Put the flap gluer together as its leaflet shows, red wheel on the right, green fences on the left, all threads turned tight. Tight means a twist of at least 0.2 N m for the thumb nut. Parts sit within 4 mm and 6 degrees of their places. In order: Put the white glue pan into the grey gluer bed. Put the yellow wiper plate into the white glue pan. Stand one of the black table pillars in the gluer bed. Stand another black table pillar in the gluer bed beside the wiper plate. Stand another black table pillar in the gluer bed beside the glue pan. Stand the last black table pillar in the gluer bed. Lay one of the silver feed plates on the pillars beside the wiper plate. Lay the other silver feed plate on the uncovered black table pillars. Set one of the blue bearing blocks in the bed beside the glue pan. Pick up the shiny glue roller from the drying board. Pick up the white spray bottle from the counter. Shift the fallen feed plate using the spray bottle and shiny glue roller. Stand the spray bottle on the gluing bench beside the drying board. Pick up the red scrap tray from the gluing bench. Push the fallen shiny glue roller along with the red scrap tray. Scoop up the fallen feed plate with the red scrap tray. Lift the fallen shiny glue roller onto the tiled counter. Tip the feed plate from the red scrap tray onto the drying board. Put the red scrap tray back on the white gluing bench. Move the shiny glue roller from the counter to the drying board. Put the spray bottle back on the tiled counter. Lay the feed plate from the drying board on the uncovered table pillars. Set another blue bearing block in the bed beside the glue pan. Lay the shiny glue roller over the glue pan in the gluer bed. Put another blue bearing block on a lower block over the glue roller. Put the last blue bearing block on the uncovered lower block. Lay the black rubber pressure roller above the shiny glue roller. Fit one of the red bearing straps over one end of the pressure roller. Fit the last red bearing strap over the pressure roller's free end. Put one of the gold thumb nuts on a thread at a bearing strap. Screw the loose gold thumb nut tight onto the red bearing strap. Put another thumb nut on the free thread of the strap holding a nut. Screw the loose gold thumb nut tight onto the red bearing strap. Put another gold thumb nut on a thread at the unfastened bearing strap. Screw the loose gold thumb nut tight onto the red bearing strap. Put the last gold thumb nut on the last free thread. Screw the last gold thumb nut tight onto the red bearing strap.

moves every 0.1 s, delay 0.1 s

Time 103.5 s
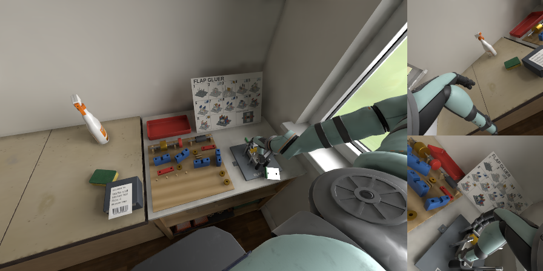C549 R559634342501600501473500596051t513504605i518567605m503568605e613533302 L380588249500600500546499411081t513510603i518411604m503410605e400502169 E473544

R443513500500501500500t500505500m500495500
R443515499t500504500m500496501
R443515499500501501500t500504500m500498500
R443514500t500504500e450526529
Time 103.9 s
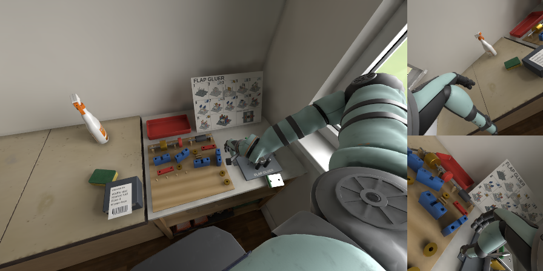C549 R534641342501600500474500597039t513512605i518563605m503564605e596544320 L380588249500600499546499411081t513510603i518411604m503410605e401502169 E473544

R447513500t500505499i500496499m500498499e450523523
R452512500500501501500t501513498i500491499m500495499e455521516
R462510499t500501500i500501500m501500500e465517510
R475505499i500503501m500501501
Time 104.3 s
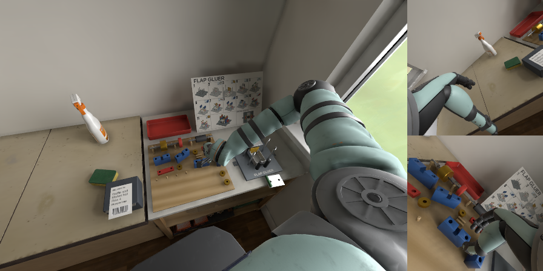C549 R511647343500600500476500597026t513520604i518558605m503560605e575555331 L380588249500600499546499411081t513510603i518411604m503410605e401502169 E473544

R487503499
R496503500i500502500
R500502500
hold
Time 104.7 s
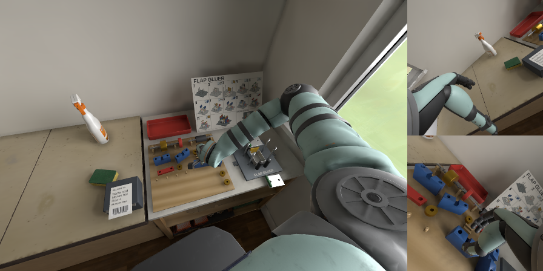C549 R505649343500600500476500597033t513516605i518562605m503562606e568559332 L380588249500600500546499411081t513510603i518411604m503410605e401502169 E473544

hold
hold
R502507499
R502516498
R501516499
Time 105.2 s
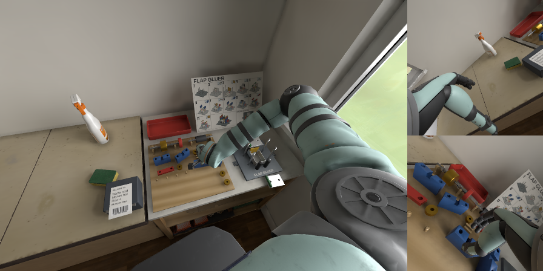C549 R506651343500600500476500597034t513516605i518563605m503562606e568560332 L380588249500600500546499411081t513510603i518411604m503410605e401502169 E473544

R501513500t500504500i500498500m500496500
R500507499t500506500i500495500m500494500
hold
Rt500505500i500495500m500494500
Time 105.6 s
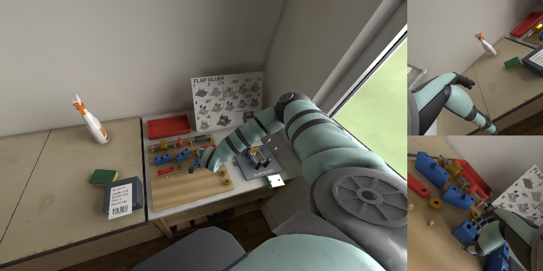C549 R506657343500600500476500597029t513519605i518561605m503559606e567565331 L380588249500600500546499411081t513510603i518411604m503410605e401502169 E473544

Rt500505500i500495500m500494500
Ri500495500m500494500
Rt500504500i500495500m500499499
Rt500500499i500495500
